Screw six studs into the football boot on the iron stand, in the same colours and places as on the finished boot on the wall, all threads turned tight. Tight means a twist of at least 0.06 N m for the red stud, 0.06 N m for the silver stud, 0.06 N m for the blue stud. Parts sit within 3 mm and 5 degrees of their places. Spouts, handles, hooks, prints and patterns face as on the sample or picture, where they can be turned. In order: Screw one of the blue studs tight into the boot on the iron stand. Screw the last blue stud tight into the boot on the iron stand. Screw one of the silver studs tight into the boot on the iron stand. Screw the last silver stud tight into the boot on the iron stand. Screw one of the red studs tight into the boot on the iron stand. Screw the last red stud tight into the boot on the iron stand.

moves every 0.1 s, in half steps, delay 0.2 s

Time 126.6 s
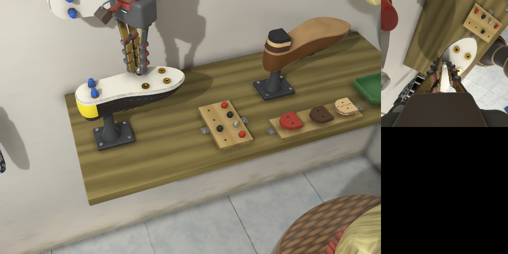C547 R475653436500600501565500424015e533529366

R504498499500610500500
R504498499500576500500
R505498497500542500500
R505498497500524500500
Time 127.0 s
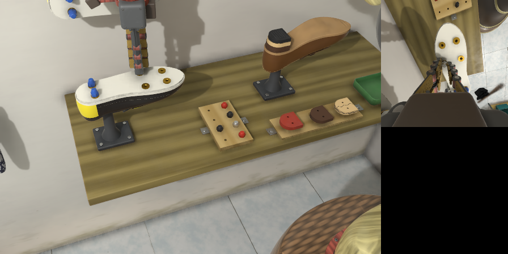C547 R475653436501600501498501400015e533529366

R505498497498520500500
R505498497498520500500
R505498497500518500500
R505498497500512500500
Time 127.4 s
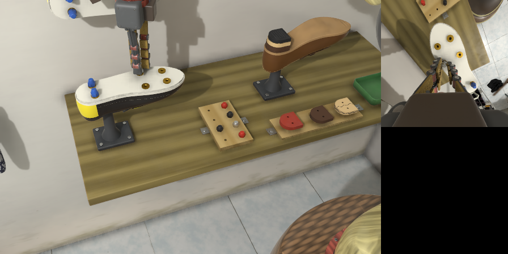C547 R475653436501600500484500401015e533529366

hold
hold
R502496498500500500500
hold
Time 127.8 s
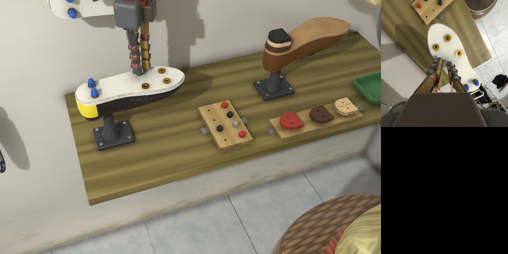C547 R475653436501600501476501403015e533529366

hold
hold
R502496498500498500510
R502496498500500500508
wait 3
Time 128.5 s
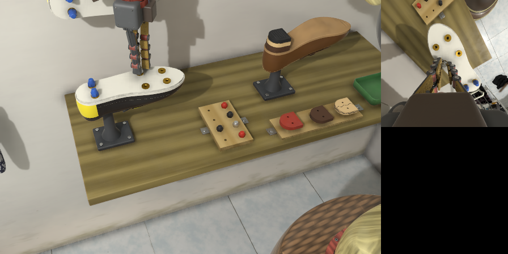C547 R475653436501600501476501403015e533529366

hold
R504496501500496500500
R504496499500476500500
R504498499500450500500
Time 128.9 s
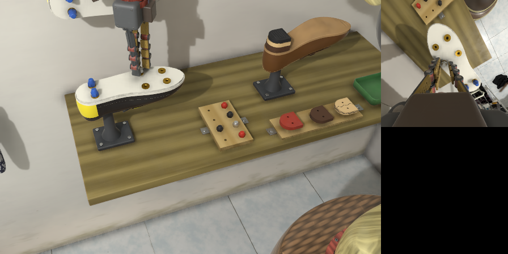C547 R474653436501600501476501403023e533529366

R505498497500420500500
R504496499500398500500
R504496499500386500500
R502496498500382500500
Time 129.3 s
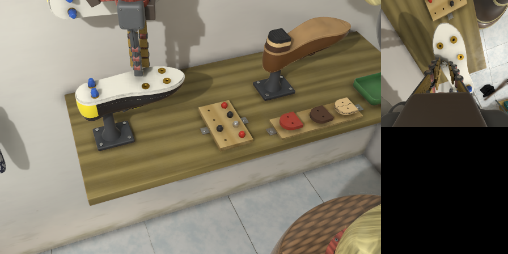C547 R475653436501600501508501400023e533529366

R502496498500382500500
R502496500500382500500
R502496500500382500500
R502498498500382500500
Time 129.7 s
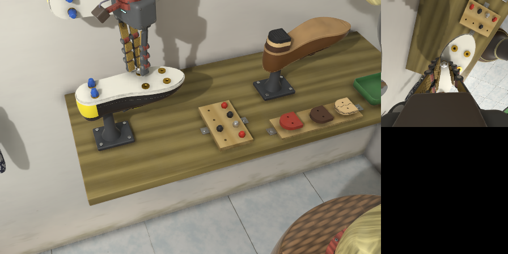C547 R475653436500600500578500438023e533529366

R502496498502382500500
R504496499502382500500
R504496499500382500500
R504498499500382500500
